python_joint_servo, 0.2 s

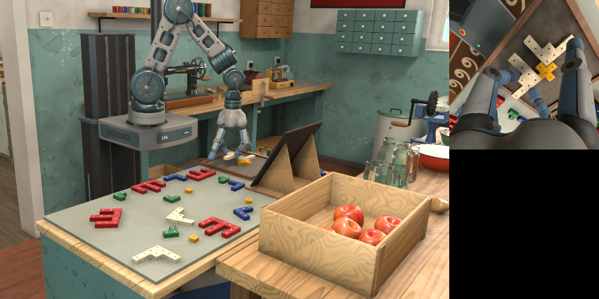R joints 38 -86 15 132 0 33 48, 387 111 68, 0 0 -100, 100 -1 0, 31, tips 0 -25 157, 106 0 152, 0 26 157, -107 0 152. Torso joints 590. Base. Camera 1306 -1052 507, -61 74 -28, 77 64 3
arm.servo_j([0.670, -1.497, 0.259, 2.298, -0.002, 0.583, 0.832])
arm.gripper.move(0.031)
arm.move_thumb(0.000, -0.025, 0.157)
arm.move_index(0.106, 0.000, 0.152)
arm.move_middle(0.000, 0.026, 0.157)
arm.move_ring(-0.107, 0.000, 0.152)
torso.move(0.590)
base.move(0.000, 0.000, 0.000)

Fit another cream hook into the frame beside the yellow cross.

arm.servo_j([0.670, -1.496, 0.262, 2.298, -0.002, 0.579, 0.832])
arm.gripper.move(0.017)
arm.move_thumb(0.000, -0.020, 0.155)
arm.move_index(0.108, 0.000, 0.151)
arm.move_middle(0.000, 0.017, 0.153)
arm.move_ring(-0.108, 0.000, 0.151)
